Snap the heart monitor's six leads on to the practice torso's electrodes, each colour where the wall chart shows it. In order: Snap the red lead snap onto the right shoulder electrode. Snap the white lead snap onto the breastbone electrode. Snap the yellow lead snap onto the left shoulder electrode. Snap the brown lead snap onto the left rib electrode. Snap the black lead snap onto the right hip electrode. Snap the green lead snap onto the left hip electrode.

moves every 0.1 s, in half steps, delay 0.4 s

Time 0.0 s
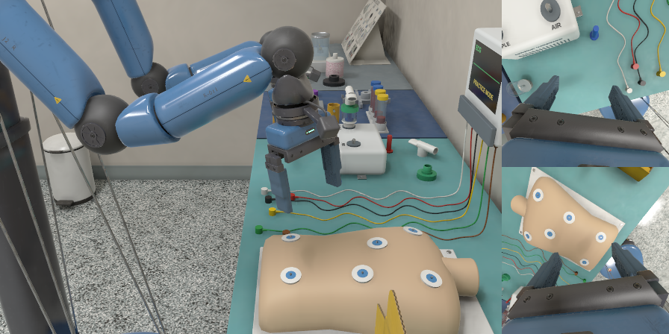C526 R525605431515599497420511442094e442577446 L530633569523597493448506415094e439593563

hold
B500499504
B500495515
B501490529
B501486543
B501483554
B502480562
B502478568
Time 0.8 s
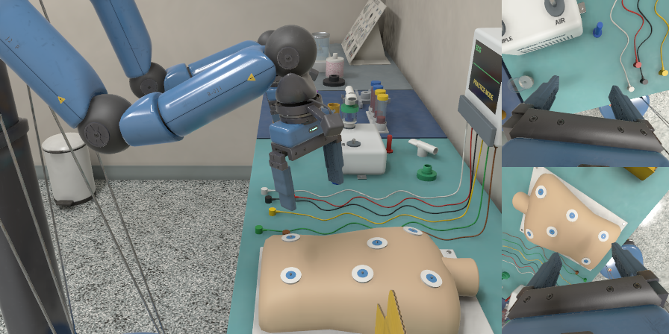C526 R527605434516599498421511439094e443577446 L528633573523597494451506413094e437593563

R500500500 B502478571
L500500500 B502478571
B502479567
B502481561
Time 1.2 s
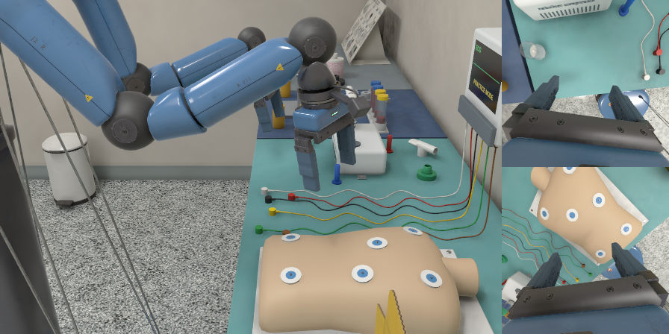C526 R537605452516599500433511427094e452577449 L514633589524597498466506406094e428593564

B502484551
B501487540
B500492526
B500496512
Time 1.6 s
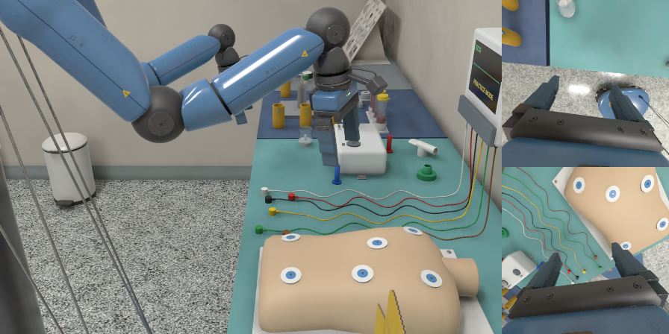C526 R545605477515599504450511414094e463577456 L493633605524597503487506401094e414593563

hold
hold
hold
hold
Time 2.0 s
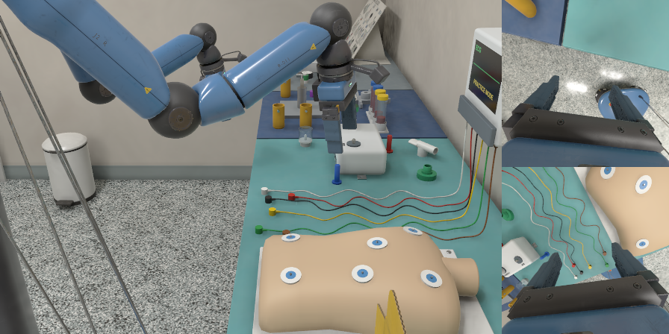C526 R547605489515599505459511409094e468577461 L482633612524597506498506400094e407593560

hold
R491514518497496496460
R480528539496492491460
R470540559495486484460
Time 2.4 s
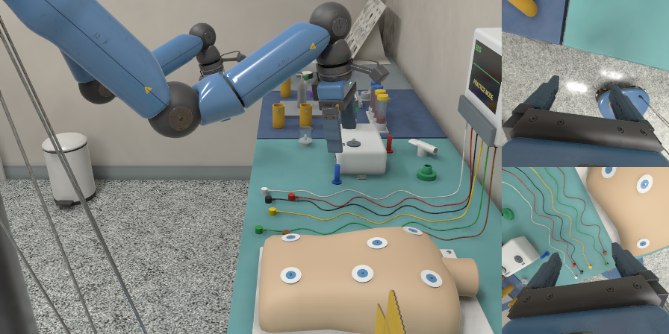C526 R547605490515599505459511409094e468577461 L482633612524597505498506400094e407593560

R464548571492482480500
R464554576491478478460
R465554574491476473470
R468558569491476473500
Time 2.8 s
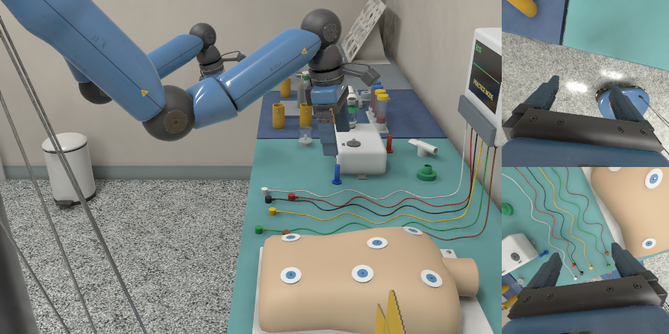C526 R544609495519598504464511407085e465579463 L482633612524597506498506400094e407593560

R469562565491476473500
R473568563491476473500
R474574561490478475500
R477578555491480478500
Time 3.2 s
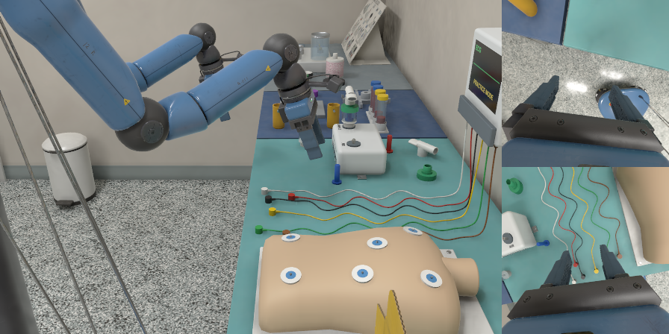C526 R536622512536593502482509402051e452585466 L482633612524597505498506400094e407593560

R478578547492482480500
R483566534496488487500
R488548523499494493500
R495524511
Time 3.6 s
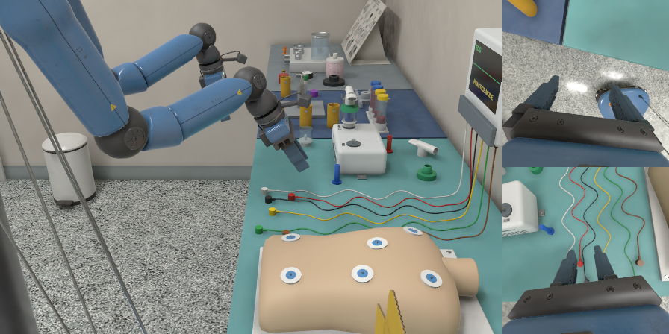C526 R530637525553585503501503400034e442589467 L482633612524597506498506400094e407593560

R498508504500498500500
hold
hold
R499514497
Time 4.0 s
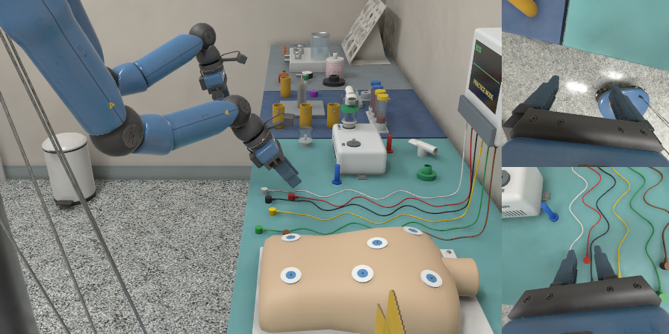C526 R526650532560580505509500400034e440589469 L482633612524597506498506400094e407593560

R499528497500502500500
R500532500
R499530502
R500524500
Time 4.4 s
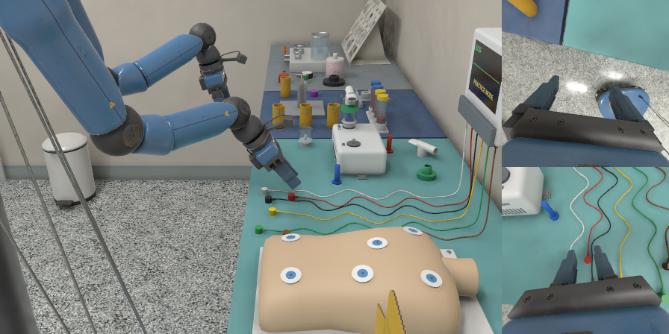C526 R526651532560580506509500400034e440589470 L482633612524597505498506400094e407593560

R500516500
R498508499
hold
hold
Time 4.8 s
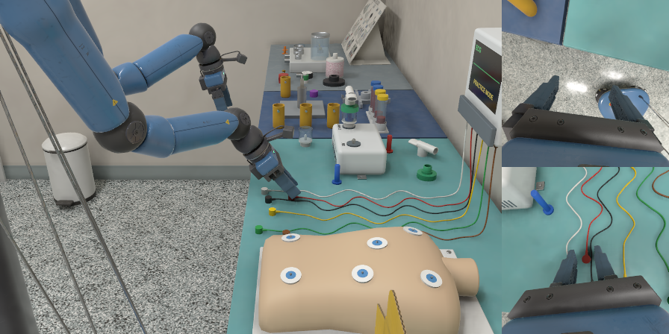C526 R526658532560580505508500400034e441588471 L482633612524597506498506400094e407593560

hold
R500500500500500500466
hold
hold
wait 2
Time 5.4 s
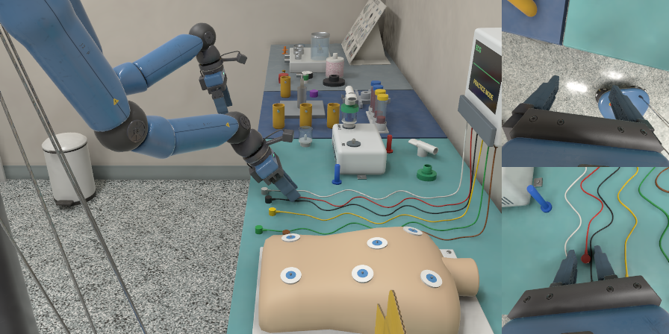C526 R526659532560580505508500400034e441587472 L482633612524597506498506400094e407593560

hold
R502490496
R504472493
R508452488499500502500
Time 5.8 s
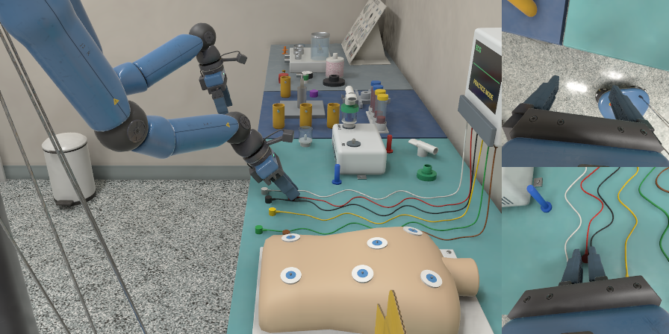C526 R526659532560580505508500400015e441587472 L482633612524597505498506400094e407593560

R511432483498502504500
R514420476496504503500
R519414467496504504500
R526414457495504506500
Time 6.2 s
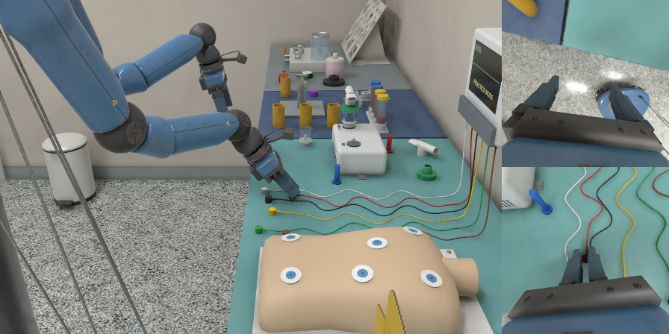C526 R527657532560580505508500400015e441588470 L482633612524597505498506400094e407593560

R535422448495506506500
R543438437494506508500
R549456426494506508500
R552474419492506507500
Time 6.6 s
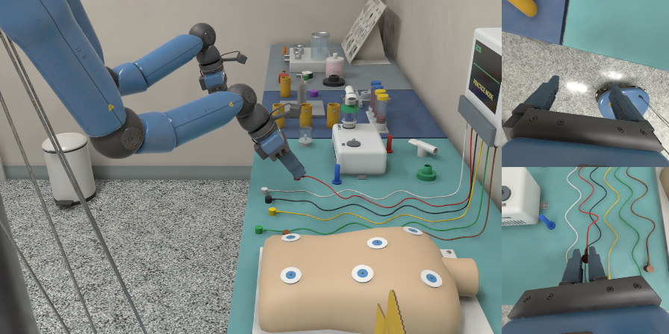C526 R530640526558581502507498400015e440589467 L482633612524597505498506400094e407593560

R554488415492506507500
R555496413492506507500
R554500415494506508500
R554500415494506508500
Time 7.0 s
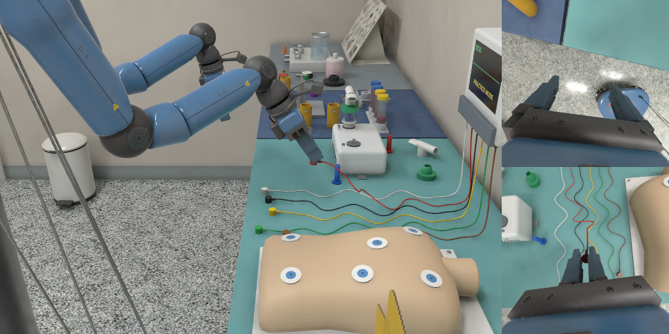C526 R539626513553585497503494400015e446588466 L482633612524597505498506400094e407593560

R555500413492506507500
R554500415493506505500
R554500415495506506500
R553502417495506506500
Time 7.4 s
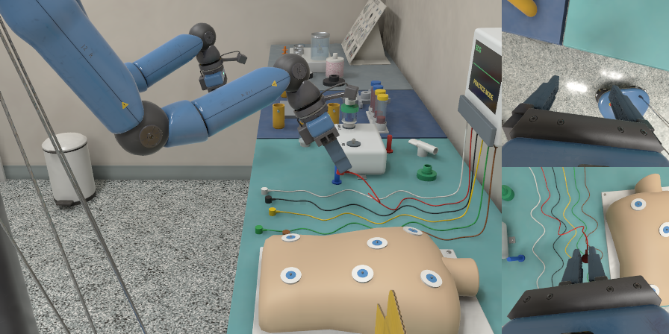C526 R551625494548587490499489401015e454585463 L482633612524597505498506400094e407593560

R549506421496504504500
R539510432496502503500
R529512447497502501500
R516508468
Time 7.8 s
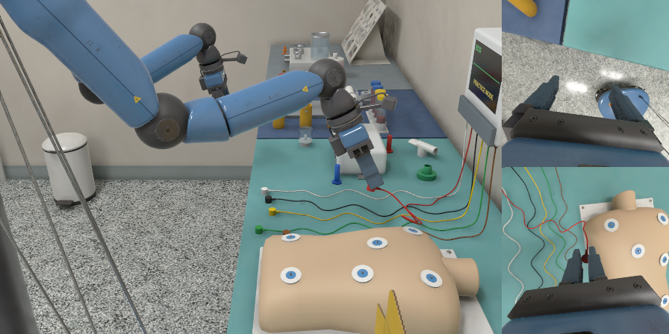C526 R564625475542589483495484401015e464580459 L482633612524597505498506400094e407593560

R505502487
hold
hold
hold
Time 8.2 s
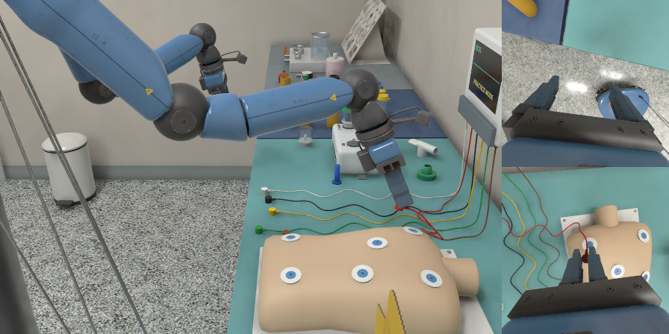C526 R573628461539590480494481402015e472575455 L482633612524597506498506400094e407593560

hold
R513510497
R525520495
R528524494
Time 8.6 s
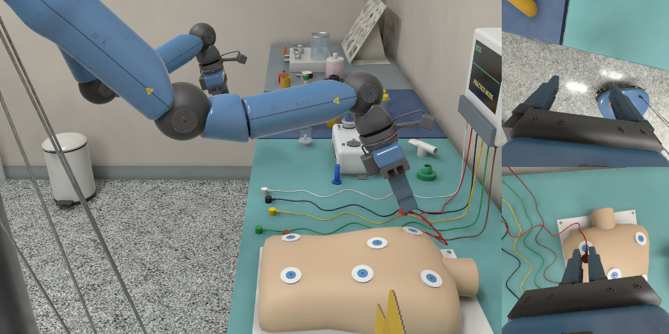C526 R574628459539590480493481402015e473575454 L482633612524597505498506400094e407593560

R521524493
R512520495
R502516496
R495518497
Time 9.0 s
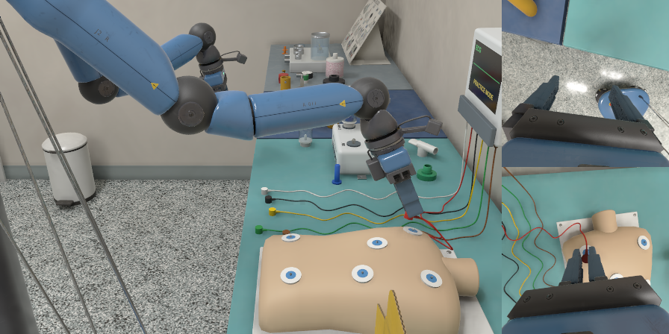C526 R577631458539590479493480402015e476573454 L482633612524597506498506400094e407593560

R491524496
R492530494
R488542492
hold
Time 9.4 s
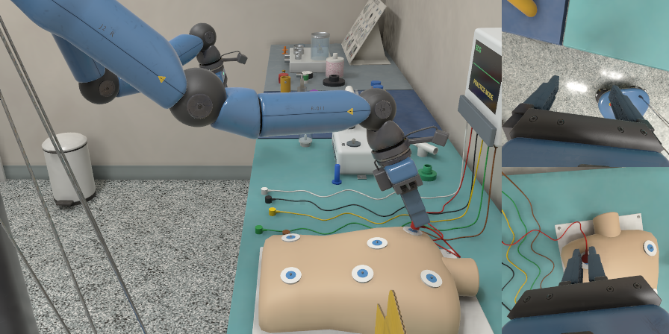C526 R580636457539590479493481402015e479569454 L482633612524597506498506400094e407593560

R492538494
R493528496
R496516498
R500506500
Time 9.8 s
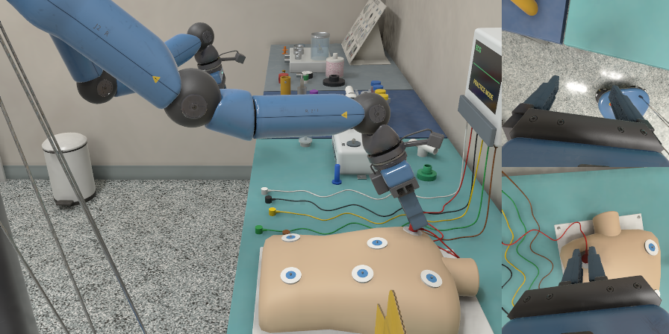C526 R579636457542588479493480402016e478570454 L481633612524597505498506400094e407593560

R502496501
hold
hold
hold
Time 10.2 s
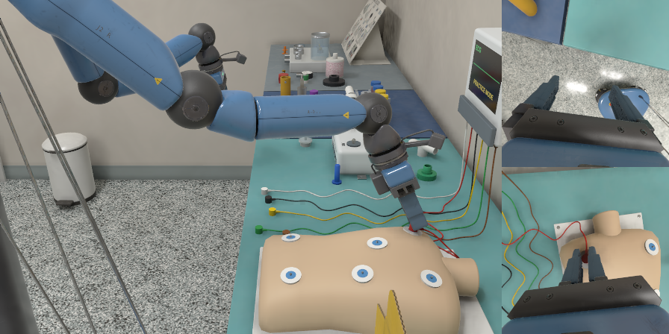C526 R579636457540589479493480402015e478570454 L482633612524597505498506400094e407593560

R500496500500500500518
R500498500
hold
hold
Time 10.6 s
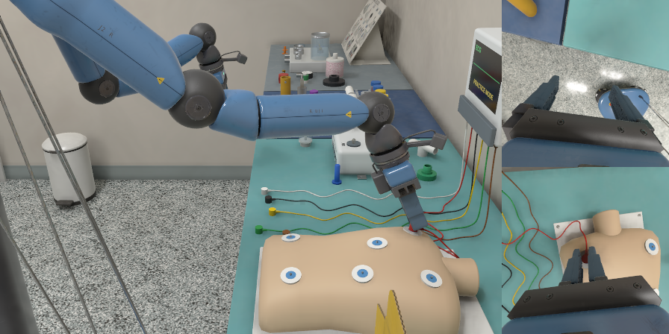C526 R579636457539590479493481402015e479570454 L482633612524597506498506400094e407593560

hold
R500500500
R500498500
R501492503
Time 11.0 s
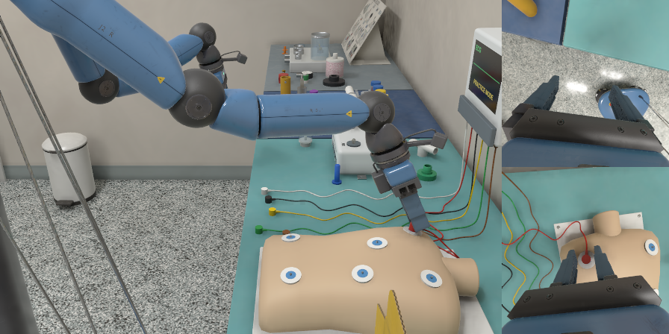C526 R579636457539590479493481402033e479570454 L482633612524597506498506400094e407593560

R498476513
R494460526
R477456546503498499500
R458462566
R442480576503498499500
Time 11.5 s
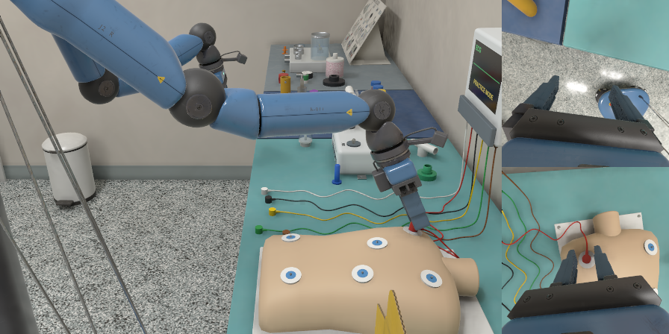C526 R579634458539590480493481402033e479570455 L482633612524597506498506400094e407593560

R435492579504496500500
R433500580504496500500
R433500580505496498500
R431500579505496498500
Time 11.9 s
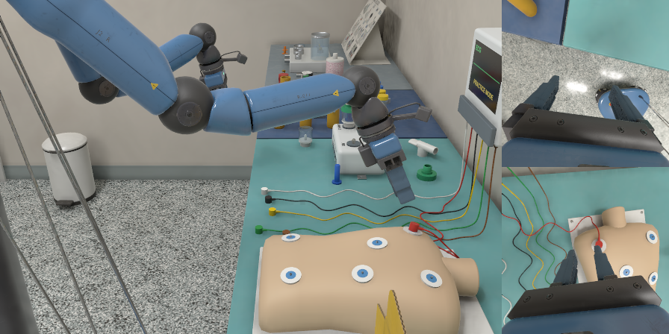C526 R573626469540590481494482402033e474574457 L482633612524597506498506400094e407593560

R432500578507496499500
R433500580506494501500
R433500580504494500500
R433500580505496498500
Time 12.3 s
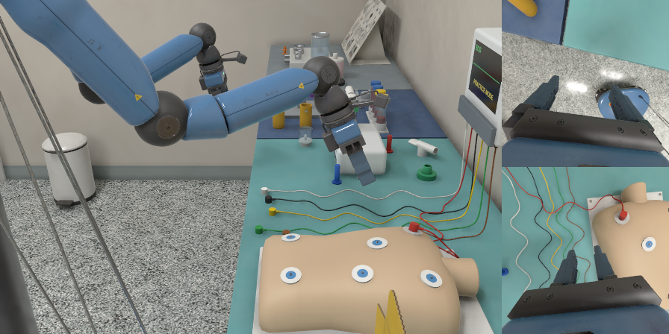C526 R556626489542590487498486401033e459582463 L482633612524597506498506400094e407593560

R433502580507496499500
R433502580507494499500
R434506579507494499500
R434516577507496499500
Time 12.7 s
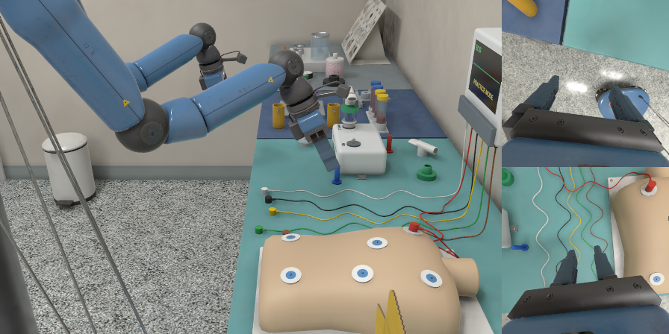C526 R542626504543590491501490401033e452585465 L482633612524597506498506400094e407593560

R438530574504496500500
R443548568504496500500
R449562562505496498500
R459572551504496500500
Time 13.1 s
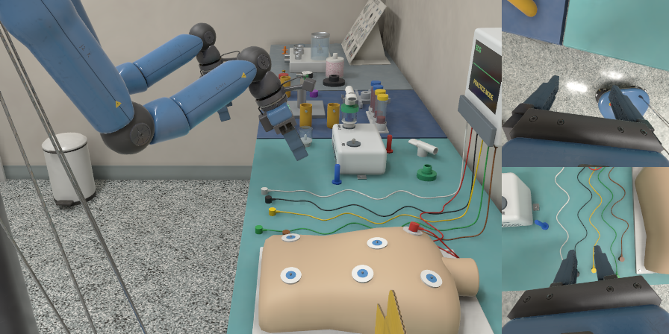C526 R527627522544590498505495400033e445587468 L482633612524597506498506400094e407593560

R469574540504496500500
R477564529
R485548517
R492524507
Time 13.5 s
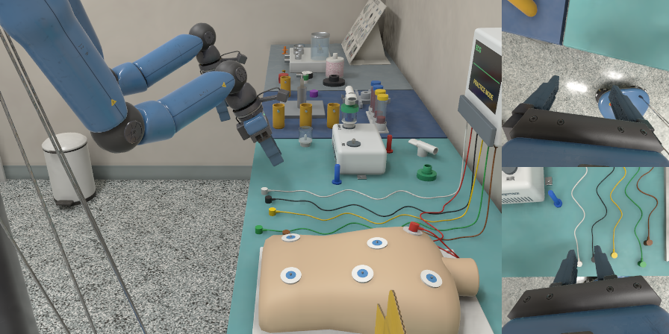C526 R515639536545590501507498400033e440588472 L482633612524597506498506400094e407593560

R497506501
hold
hold
hold
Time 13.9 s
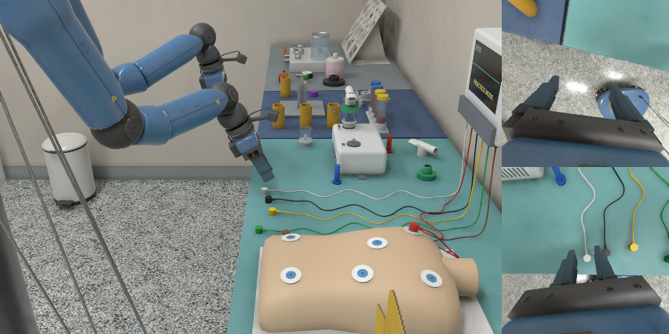C526 R510651541545589503509499400033e439587474 L482633612524597506498506400094e407593560

R500514500
R500528500
R498532499
R499530502503498499500
R499524502
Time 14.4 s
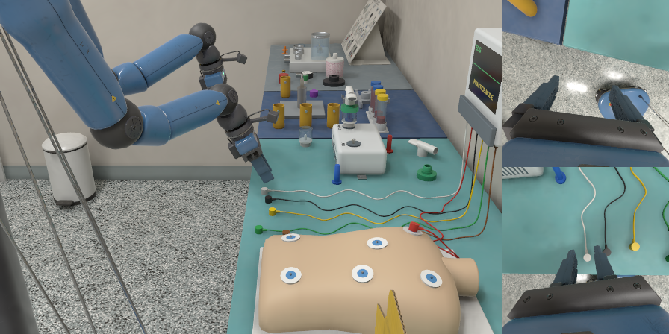C526 R510652541545589504509500400033e439587474 L482633612524597506498506400094e407593560

R498516499
R500508500
hold
hold
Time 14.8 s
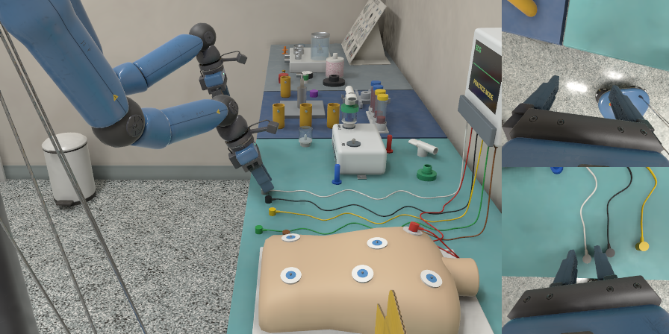C526 R510659542545589505509500400033e439587475 L482633612524597505498506400094e407593560

hold
R499500497500500500466
hold
hold
hold
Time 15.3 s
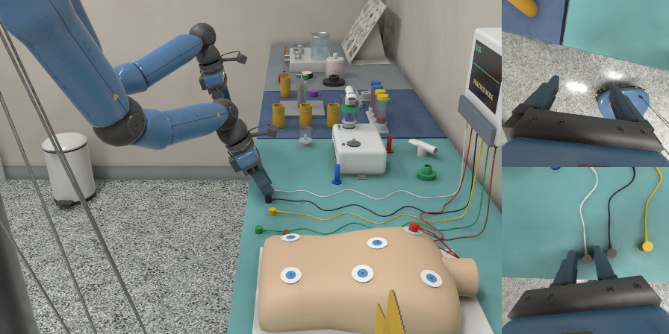C526 R510660542545589505509501400033e439586476 L482633612524597505498506400094e407593560

hold
hold
hold
hold
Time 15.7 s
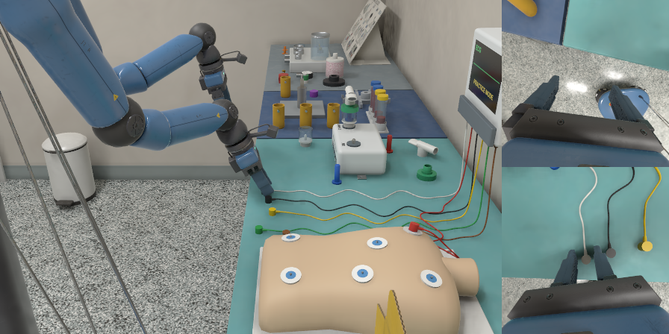C526 R510660541545589505509501400025e439586475 L482633612524597506498506400094e407593560

R501488498
R504470493
R505448485500502500500
R508428479498504499500
R513414471499506497500
